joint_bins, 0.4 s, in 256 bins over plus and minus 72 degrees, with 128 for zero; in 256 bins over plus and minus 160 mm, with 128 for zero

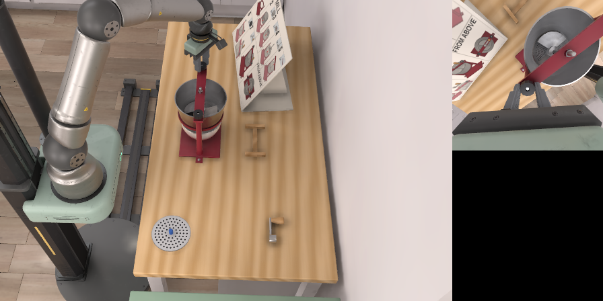R joints -48 25 0 96 0 59 84, 391 385 222, 0 0 -100, -59 -81 0, 29. Torso joints 521. Base. Camera 464 -736 1350, 1 57 -82, 100 2 3

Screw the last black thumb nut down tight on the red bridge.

118 128 115 128 135 128 191 49 128 128 128 128
